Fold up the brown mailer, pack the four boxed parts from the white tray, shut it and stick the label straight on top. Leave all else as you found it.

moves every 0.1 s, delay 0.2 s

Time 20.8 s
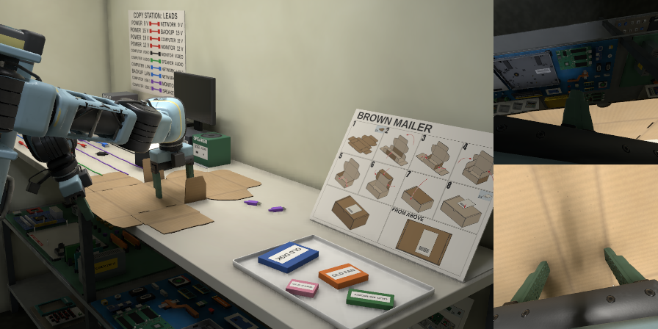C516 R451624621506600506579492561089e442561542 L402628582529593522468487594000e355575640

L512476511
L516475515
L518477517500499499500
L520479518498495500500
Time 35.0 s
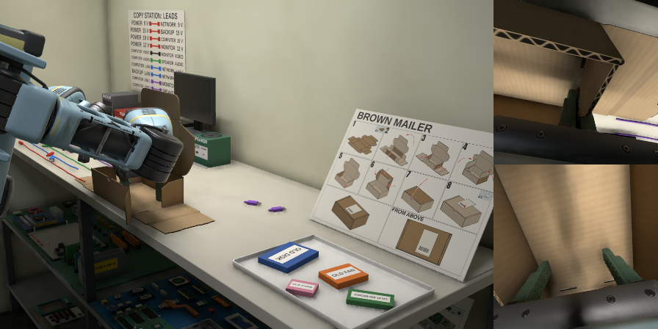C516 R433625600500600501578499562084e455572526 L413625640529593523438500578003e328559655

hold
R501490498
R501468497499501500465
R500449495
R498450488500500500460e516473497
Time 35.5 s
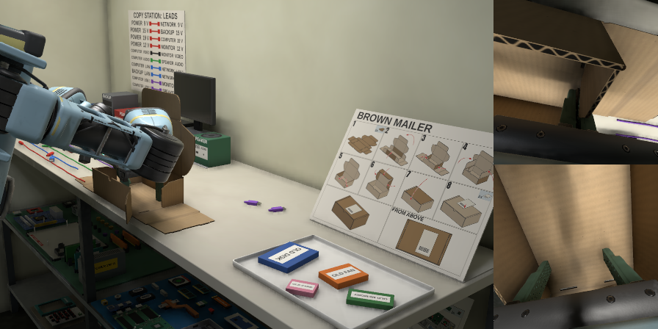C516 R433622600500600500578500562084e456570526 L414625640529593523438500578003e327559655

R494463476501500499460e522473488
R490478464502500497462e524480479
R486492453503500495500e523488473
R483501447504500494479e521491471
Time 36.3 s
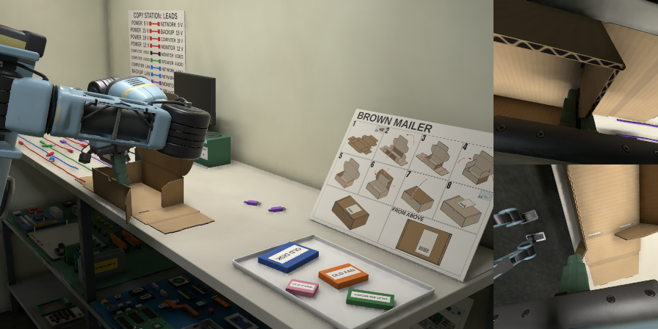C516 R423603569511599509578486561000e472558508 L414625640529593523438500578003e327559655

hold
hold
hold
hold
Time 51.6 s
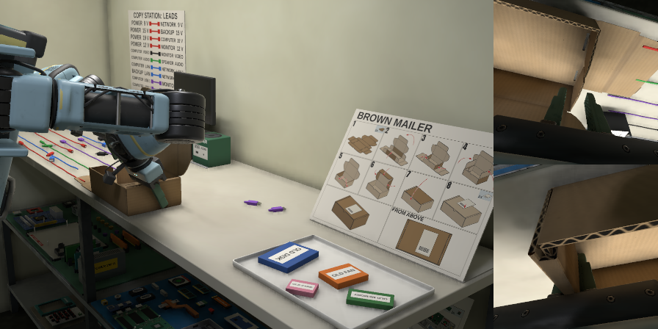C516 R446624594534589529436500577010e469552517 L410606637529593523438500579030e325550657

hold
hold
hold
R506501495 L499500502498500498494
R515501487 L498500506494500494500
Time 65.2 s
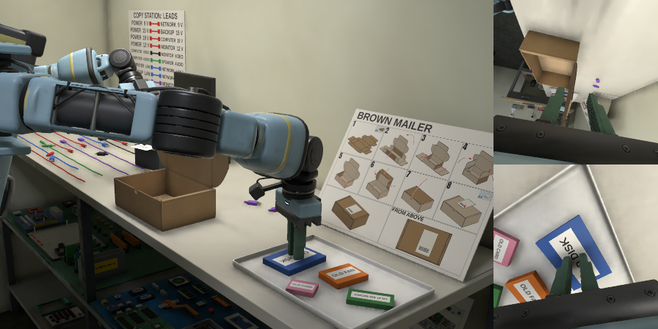C516 R527622512500600500462500592014e479543456 L434579638545571445578500563037e335553655

hold
R500498499
R499491498
R499486498500496499540
R499485499500487499500
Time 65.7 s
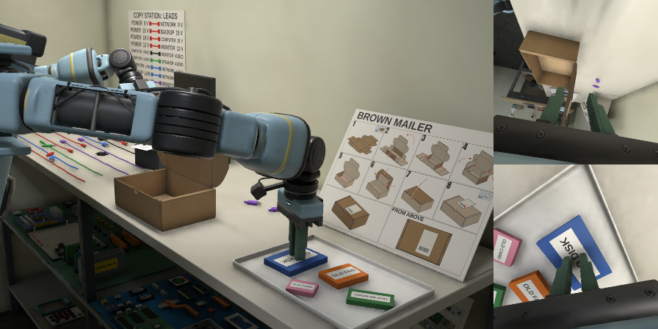C516 R527621511500600500462500592014e479543455 L434579638545571445578500563037e335553655

R499486500500481500540
R500487500500479500540
R501490500500484500540
R500495500500492500534
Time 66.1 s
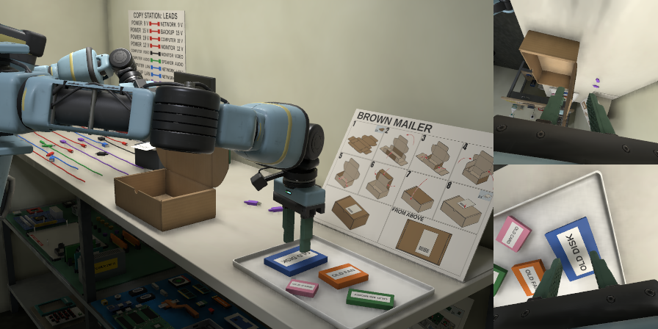C516 R527614511501600500441500581060e478540453 L434579638545571445578500563037e335553655

hold
hold
hold
R501514501
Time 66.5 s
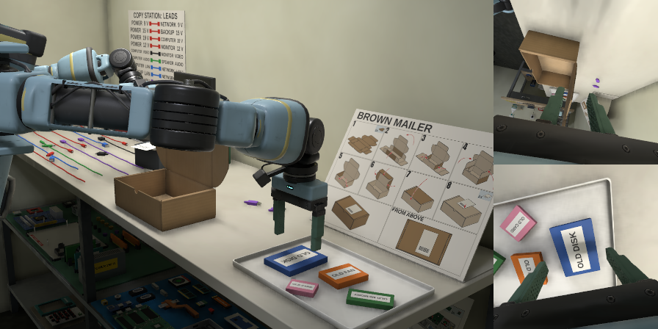C516 R527613511501600500435500576094e478540453 L434579638545571445578500563037e335553655

R501526501499500501500
R501529500
R501522501500499500497
R500512500500500500497
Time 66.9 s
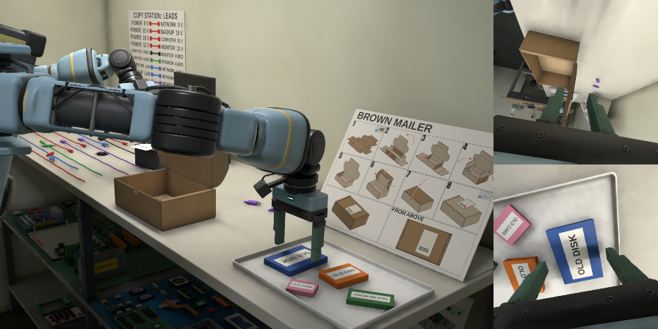C516 R527622512499600499435500576094e479544456 L434579638545571445578500563037e335553655

hold
hold
R499501500500500500494
hold
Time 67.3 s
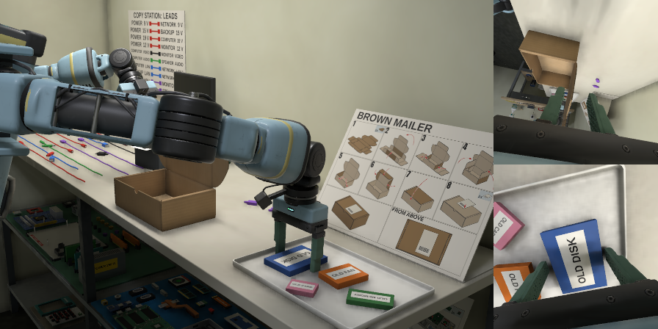C516 R527625512499600500435500576085e479545457 L434579638545571445578500563037e335553655

R500500500500500500494
hold
R500500500500500500494
R500500500
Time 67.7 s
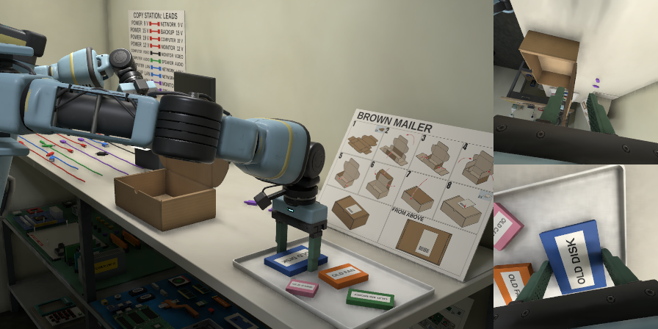C516 R527625512499600500435500576079e479545457 L434579638545571445578500563037e335553655

R500500500500500500494
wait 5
R500499500
hold
hold
hold
R500480500
R500460500
R499450501e499478491
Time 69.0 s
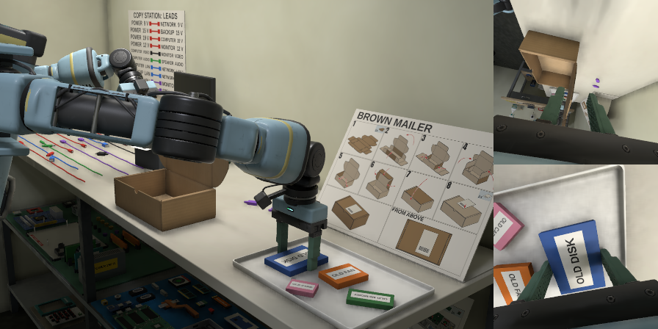C516 R527622512499600499435500576076e479544456 L434579638545571445578500563037e335553655

R495456503e499480494
R485467512500506500500
R472479522500513500500
R460491530500517500500
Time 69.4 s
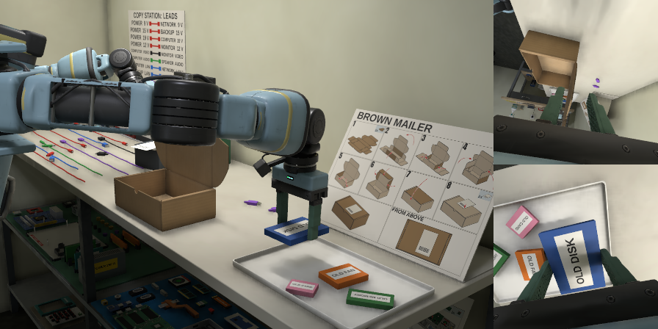C516 R524603514500600500438500578076e478536453 L434579638545571445578500563037e335553655

R453497536500520500500
R450501538499521501500
R449501538500521501500e504496522
R449501538500522500500e504495525
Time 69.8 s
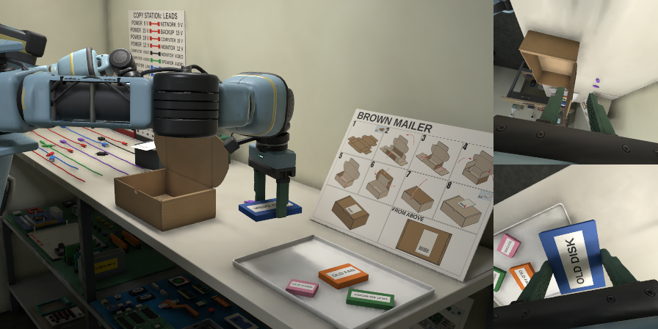C516 R508601527501600500459501591076e479535457 L434579638545571445578500563037e335553655

R450500538500522500500e504497530
R451501538500522501500e503500534 Le500497501
R453500539500522500500e501499537
R456500539500523500500e499499541
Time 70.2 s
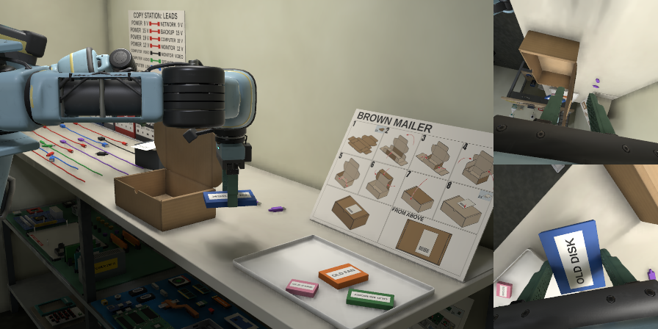C516 R487602544500600499490501599076e481534470 L434580638545571445578500563037e335553655

R459501540500525500500e497501543
R463500541500528500500e494501544
R465500541500529500500e491501545
R467500541501529500500e488501545
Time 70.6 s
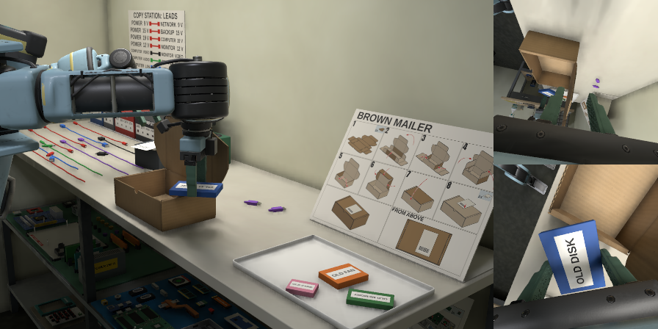C516 R467602563500600499531501595076e480534489 L434579638545571445578500563037e334552655

R468501541501528500500e486501544
R468500541500528500500
R470500538500527500500
R481499524500517500500
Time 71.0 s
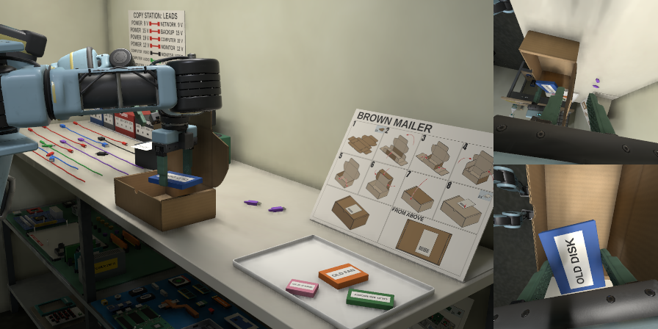C516 R455602579500600500564501577076e475534509 L434579638545571445578500563037e334552655

R493500508 L500500500
hold
hold
hold
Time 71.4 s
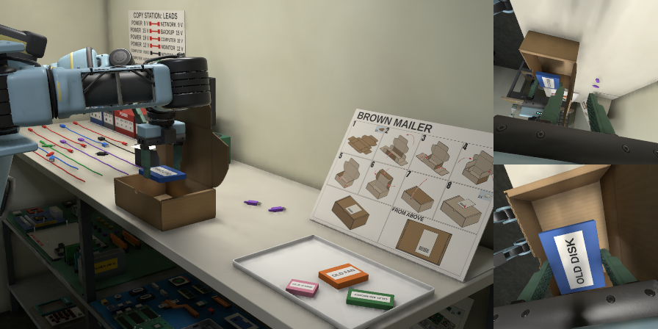C516 R448602588500600499578501563076e472535515 L434579638545571445578500563037e334552655

hold
R500519500
R500539499
R499548499
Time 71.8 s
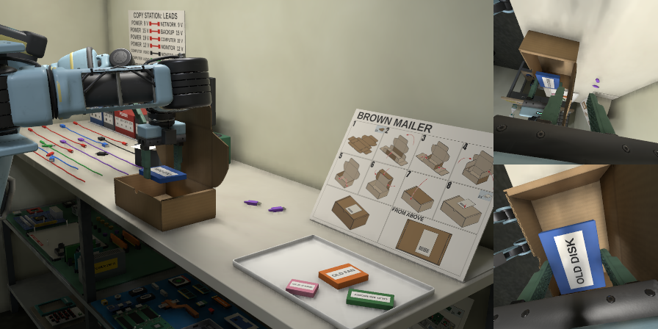C516 R448603588500600500578501563076e471536515 L434579638545571445578500563037e334552655

R499543500
R499531499
R500518499501500499514
R501506500501500499513
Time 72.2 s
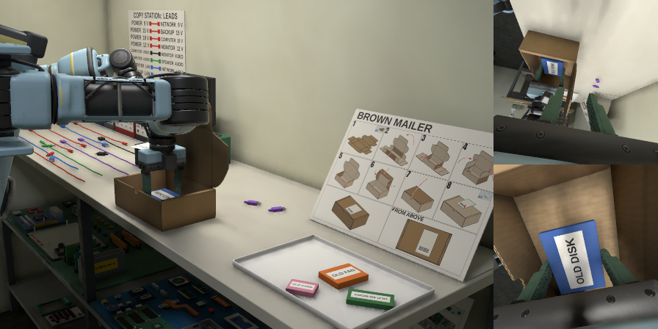C516 R448623587499600499578501563076e470547517 L434579638545571445578500563037e334552655

R500502500
hold
hold
hold
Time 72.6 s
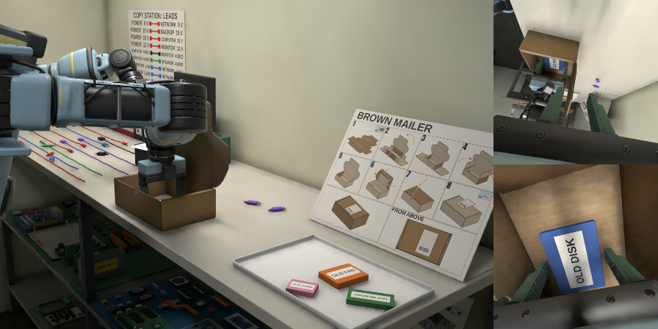C516 R448625587500600500578500563089e470547517 L434579638545571445578500563037e334552655

R500478500
R500457500
R500446500
R502452496e504472494
R513465484e510477481
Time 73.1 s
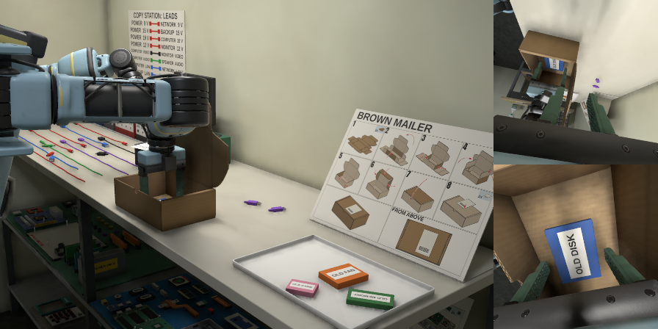C516 R448613587500600500578499563089e472540515 L434579638545571445578500563037e334552655

R525482470500502501500
R534495458499503501500
R539500452500503500500
R541503449500503500500
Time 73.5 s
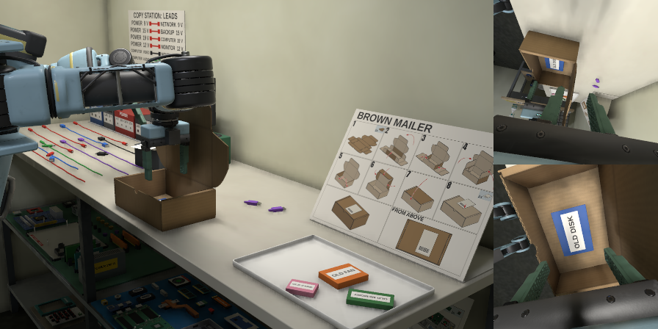C516 R457600576500600500579500561089e477533502 L434579638545571445578500563037e334552655

R542504450499503500500e510499446
R544504453499502500500e506499450
R547504456500502500500e503501453
R549506458500502500500e500503458
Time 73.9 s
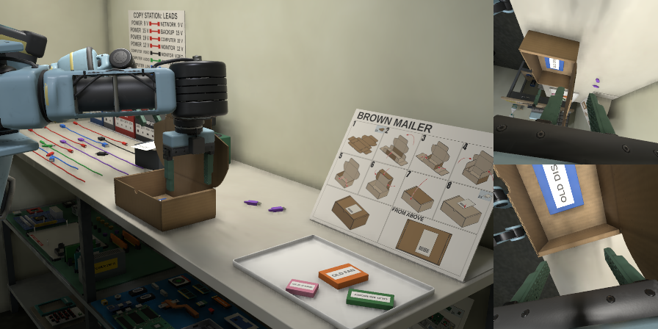C516 R472602556500600500581500558089e481533478 L434579638545571445578500563037e334552655

R551505460500502500503
R552505460
R551506461499501500500
R552506461
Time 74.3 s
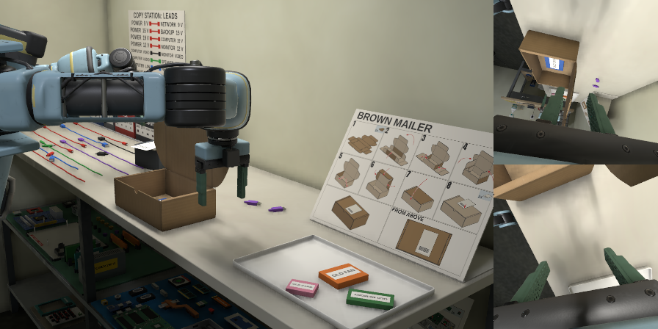C516 R493604538499600500583500556092e480535461 L434579638545571445578499563037e334552655

R551506462500502500500
R551505462e497501488
R551505461500502499500e498500493
R552505461
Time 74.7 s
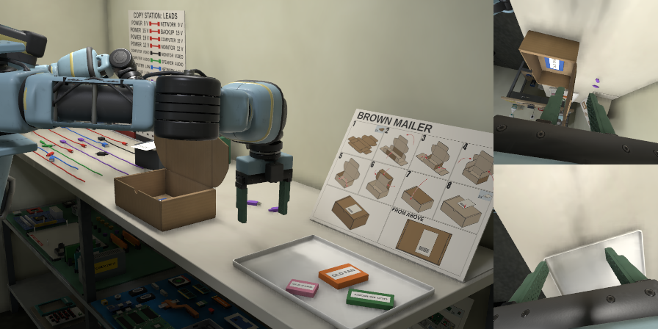C516 R515606521499600500584501554092e479537454 L434579638545571445578500563037e334552655

R551506461500501500500
R548506464500501500500
R545505467500501499500
R531503478500501499500
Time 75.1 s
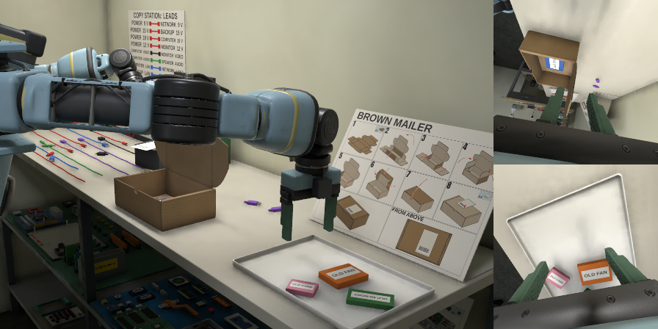C516 R540609501499600500585501553092e479539456 L434579638545571445578500563037e334552655

R513502491
hold
hold
hold
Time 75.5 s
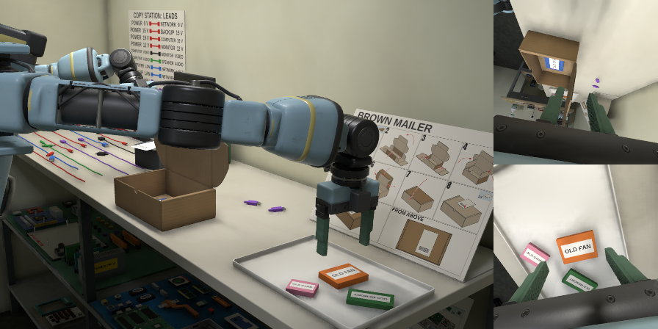C516 R548610495499600500585501552092e480541461 L434579638545571445578500563037e334552655

hold
R500519503
R500537505
R499539503500499500500
